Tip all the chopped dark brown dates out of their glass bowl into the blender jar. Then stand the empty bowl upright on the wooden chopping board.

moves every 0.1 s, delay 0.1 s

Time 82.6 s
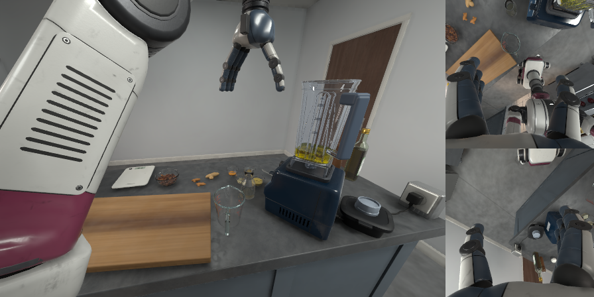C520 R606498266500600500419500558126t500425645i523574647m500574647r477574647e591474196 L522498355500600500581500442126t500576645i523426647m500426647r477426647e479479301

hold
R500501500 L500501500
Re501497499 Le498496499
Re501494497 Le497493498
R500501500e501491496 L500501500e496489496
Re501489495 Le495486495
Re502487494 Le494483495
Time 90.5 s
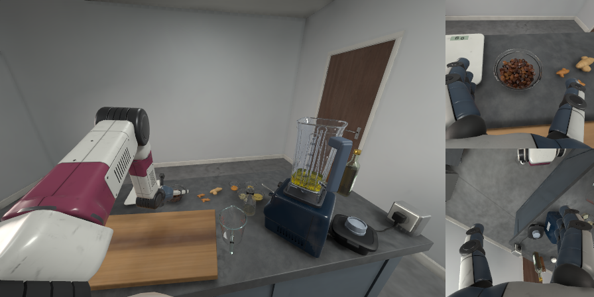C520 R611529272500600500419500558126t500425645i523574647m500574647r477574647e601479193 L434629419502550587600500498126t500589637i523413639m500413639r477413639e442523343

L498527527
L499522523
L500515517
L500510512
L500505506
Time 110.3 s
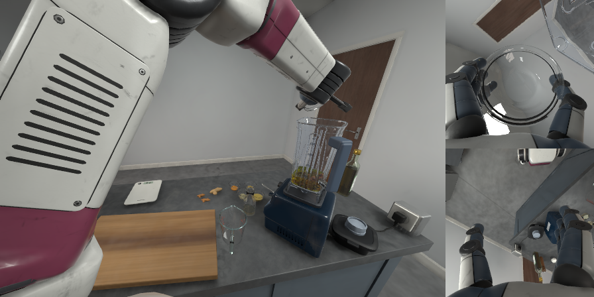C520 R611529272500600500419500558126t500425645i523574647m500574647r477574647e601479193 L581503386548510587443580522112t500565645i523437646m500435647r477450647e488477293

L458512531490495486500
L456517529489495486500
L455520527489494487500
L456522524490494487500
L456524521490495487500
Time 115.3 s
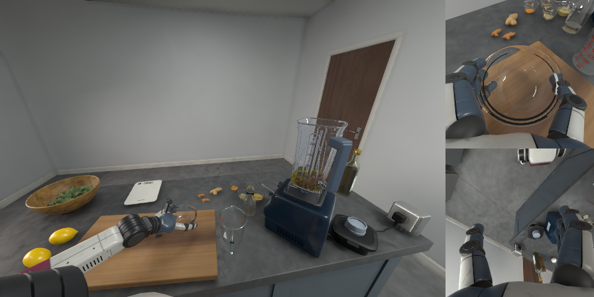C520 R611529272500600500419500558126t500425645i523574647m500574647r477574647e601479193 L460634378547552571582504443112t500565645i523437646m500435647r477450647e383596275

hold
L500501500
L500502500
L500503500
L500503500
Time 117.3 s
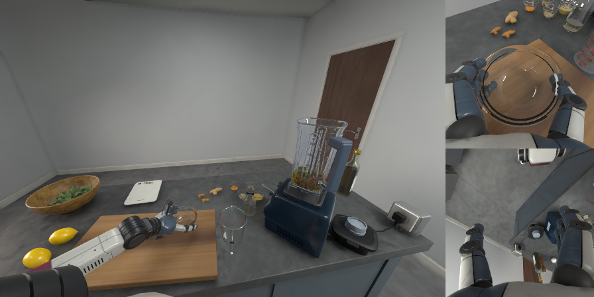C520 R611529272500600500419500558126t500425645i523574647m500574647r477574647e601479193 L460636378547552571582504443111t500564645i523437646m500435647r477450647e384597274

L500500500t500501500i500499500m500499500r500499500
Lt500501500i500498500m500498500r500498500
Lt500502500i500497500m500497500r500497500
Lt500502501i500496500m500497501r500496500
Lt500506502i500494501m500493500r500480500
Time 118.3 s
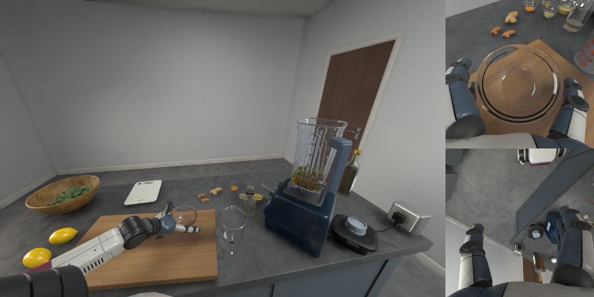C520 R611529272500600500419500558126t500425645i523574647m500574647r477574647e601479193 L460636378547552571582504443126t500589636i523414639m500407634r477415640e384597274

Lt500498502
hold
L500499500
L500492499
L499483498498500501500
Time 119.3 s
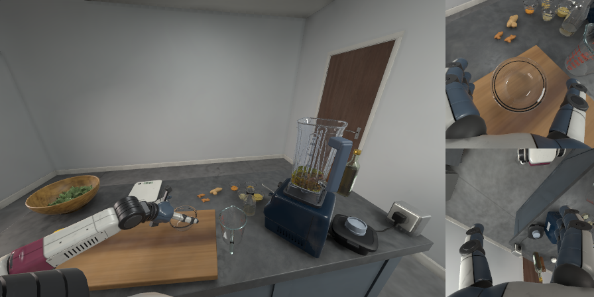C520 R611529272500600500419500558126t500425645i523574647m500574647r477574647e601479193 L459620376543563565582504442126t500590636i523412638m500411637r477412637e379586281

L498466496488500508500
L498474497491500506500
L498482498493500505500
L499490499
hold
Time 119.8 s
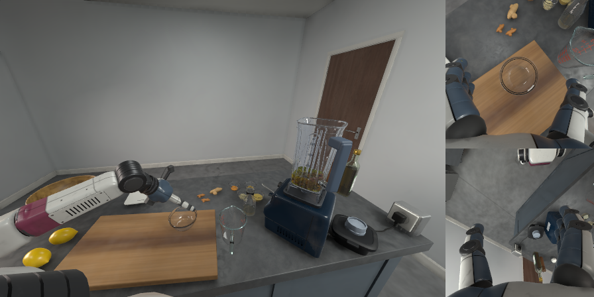C520 R611529272500600500419500558126t500425645i523574647m500574647r477574647e601479193 L457604374534579551581503442126t500590636i523412638m500411637r477412637e378573293

hold
hold
hold
hold
hold
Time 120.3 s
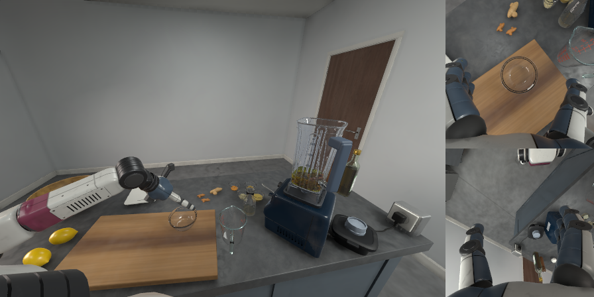C520 R611529272500600500419500558126t500425645i523574647m500574647r477574647e601479193 L457603374533580550581503442126t500590636i523412638m500411637r477412637e378573294

hold
hold
hold
hold
hold
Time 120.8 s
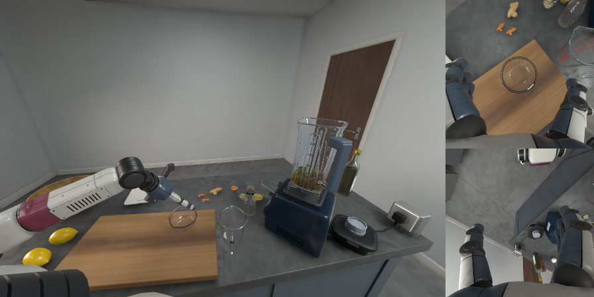C520 R611529272500600500419500558126t500425645i523574647m500574647r477574647e601479193 L457603374533580550581503442126t500590636i523412638m500411637r477412637e378573294

hold
hold
hold
hold
hold
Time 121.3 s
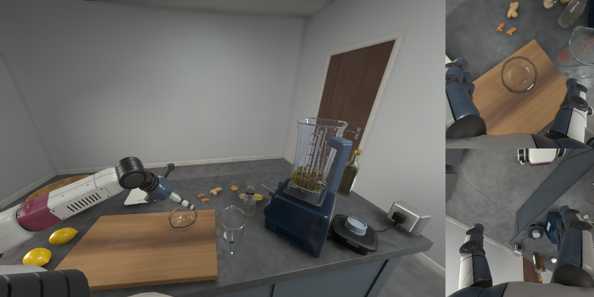C520 R611529272500600500419500558126t500425645i523574647m500574647r477574647e601479193 L457603374533580550581503442126t500590636i523412638m500411637r477412637e378573294

hold
hold
hold
hold
hold
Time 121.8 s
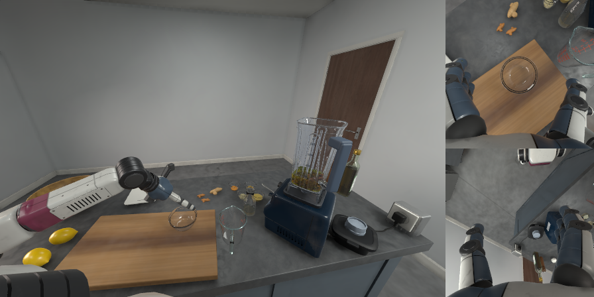C520 R611529272500600500419500558126t500425645i523574647m500574647r477574647e601479193 L457603374533580550581503442126t500590636i523412638m500411637r477412637e378573294

hold
hold
hold
hold
hold
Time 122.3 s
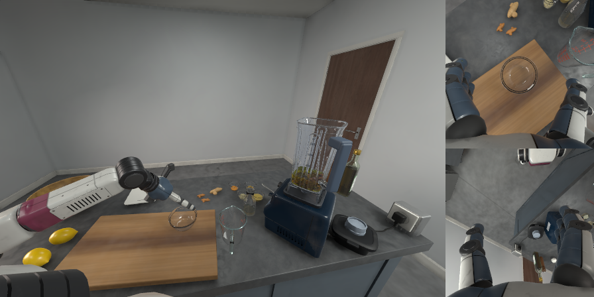C520 R611529272500600500419500558126t500425645i523574647m500574647r477574647e601479193 L457603374533580550581503442126t500590636i523412638m500411637r477412637e378573294

hold
hold
hold
hold
hold
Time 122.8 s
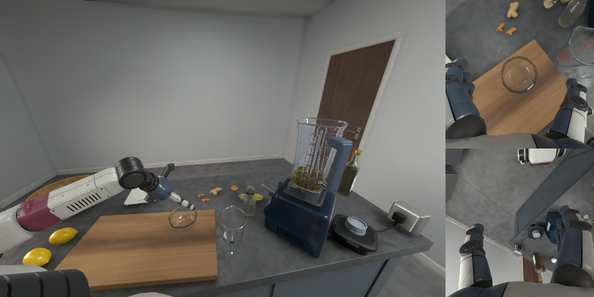C520 R611529272500600500419500558126t500425645i523574647m500574647r477574647e601479193 L457603374533580550581503442126t500590636i523412638m500411637r477412637e378573294

hold
hold
hold
hold
hold
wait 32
done
